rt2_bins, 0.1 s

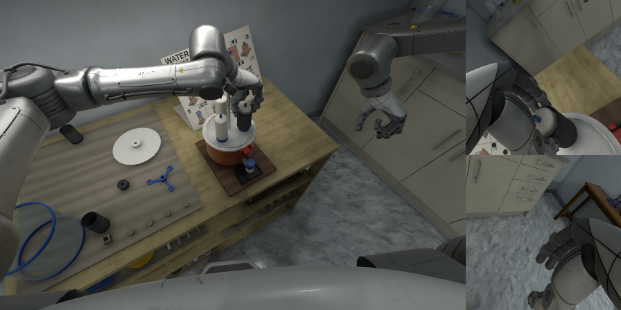R 490 -466 205, 0 0 -100, -51 -86 0, 42, tips 14 22 134, 26 79 135, 7 80 135, -11 44 71. L 588 -95 230, 0 4 -100, -45 89 3, 41, tips 14 -20 134, 26 -77 135, 7 -77 135, -11 -46 60. Base. Head -6 55. Camera 128 -10 665, 56 -5 -83, -10 -100 0

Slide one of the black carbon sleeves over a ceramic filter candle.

0 128 128 128 128 128 128 152 128 128 128 128 128 128 128 128 128 128 128 128 128 127 124 128 128 128 189 128 128 128 128 128 128 128 128 128 128 128 128 128 128 128 128 128
